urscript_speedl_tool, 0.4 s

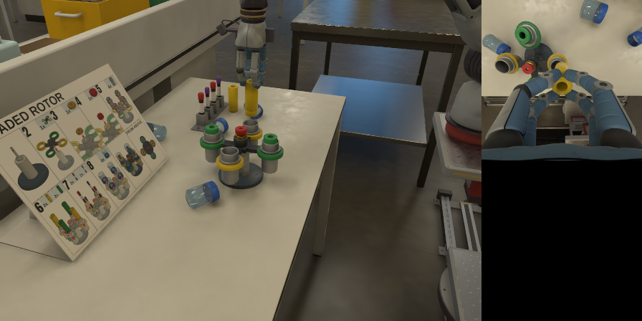R 27 366 987, 0 100 1, 30 -1 95, 2, tips 20 -7 146, 18 11 146, -18 13 146, -18 -12 145. Base. Camera 601, 0 52 85, 100 0 0

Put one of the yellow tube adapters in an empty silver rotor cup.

speedl(in_tool([-0.009, -0.023, 0.009, 0.00, 0.00, 0.00]), a=5)
rq_move(255)
set_thumb([0.000, 0.000, 0.000])
set_index([0.000, 0.000, 0.000])
set_middle([0.000, 0.000, 0.000])
set_ring([0.000, 0.000, 0.000])
set_base([0.000, 0.000, 0.000])
